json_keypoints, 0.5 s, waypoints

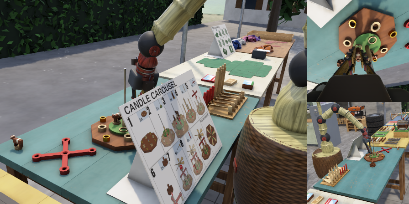R 583 -43 95, 21 -25 -94, 77 64 0, 13. Base. Camera 391 837 500, 13 -92 -38, -99 -16 5
{"arm": {"points": [557.9, -13.0, 208.8, 570.2, -53.9, 95.5, 595.4, -32.9, 95.4]}, "base": [0.0, 0.0, 0.000]}

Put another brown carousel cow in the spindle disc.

{"arm": {"points": [560.2, -14.4, 202.2, 578.3, -51.3, 89.0, 593.7, -38.6, 89.1]}, "base": [0.0, 0.2, 0.000]}
